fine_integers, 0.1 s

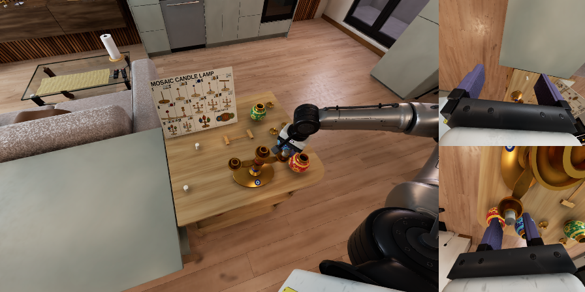R 291 -475 195, 0 -1 -100, 99 10 0, 40. L 420 310 445, 0 0 -100, 93 -36 0, 94. Base. Camera 212 -46 753, 40 -36 -84, -66 -75 0
29147,-47528,19502,21005,23276,-102,3993,41971,31032,44455,25912,17740,3,9400,0,0,0

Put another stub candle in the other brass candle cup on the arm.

32219,-47982,21502,20178,23993,-98,3992,42017,31026,44470,25909,17740,8,9400,2,15,0
